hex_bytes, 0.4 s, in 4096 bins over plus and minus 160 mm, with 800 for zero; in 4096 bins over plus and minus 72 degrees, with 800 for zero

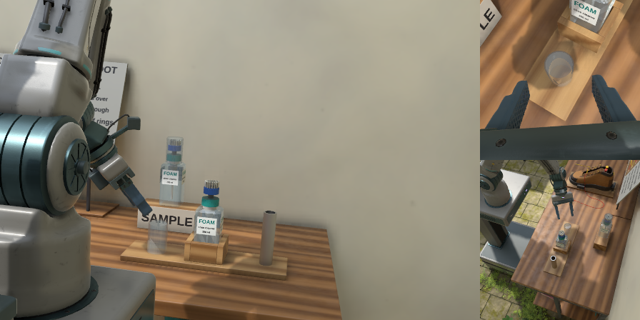R -183 277 995, 55 79 28, 46 0 -89, 67. Base. Camera 396, 1 17 99, 100 -8 0

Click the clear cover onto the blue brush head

7857DB84380D7F77F65AA800800800
